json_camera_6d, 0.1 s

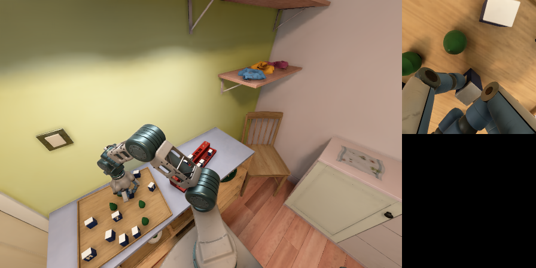R -403 326 754, 0 79 62, 92 -25 32, 22, tips 0 -20 158, -23 0 98, 0 21 158, -21 0 125. Base. Camera 1575, 0 -78 -62
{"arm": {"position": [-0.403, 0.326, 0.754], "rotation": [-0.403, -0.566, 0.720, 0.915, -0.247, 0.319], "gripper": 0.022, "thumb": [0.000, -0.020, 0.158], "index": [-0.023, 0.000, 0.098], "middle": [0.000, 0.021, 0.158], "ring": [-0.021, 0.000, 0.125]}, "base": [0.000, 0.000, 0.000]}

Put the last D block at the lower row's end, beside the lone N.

{"arm": {"position": [-0.403, 0.326, 0.754], "rotation": [-0.403, -0.566, 0.720, 0.915, -0.246, 0.319], "gripper": 0.006, "thumb": [0.000, -0.017, 0.157], "index": [-0.023, 0.000, 0.098], "middle": [0.000, 0.016, 0.157], "ring": [-0.021, 0.000, 0.124]}, "base": [0.000, 0.000, 0.000]}
